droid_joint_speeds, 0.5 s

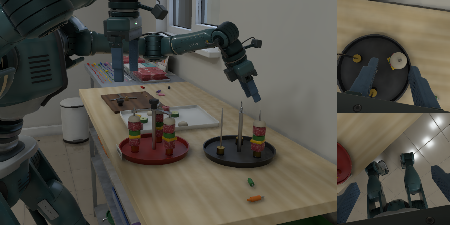R joints 116 29 -84 110 -62 98 -95, 346 -72 333, 0 0 -100, 0 -100 0, 110. L joints 80 34 -68 76 -127 90 58, 646 254 206, 43 18 -88, 38 -92 0, 48. Torso joints 386. Base. Camera 589 -890 499, -17 94 -30, 98 18 0

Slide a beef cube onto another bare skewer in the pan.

[-0.01, 0.02, 0.00, 0.01, 0.00, 0.00, -0.01, 0.00, 0.01, -0.02, -0.01, -0.01, -0.01, 0.01, 0.00, 0.57, 0.000, -0.055, 0.112, 0.384]
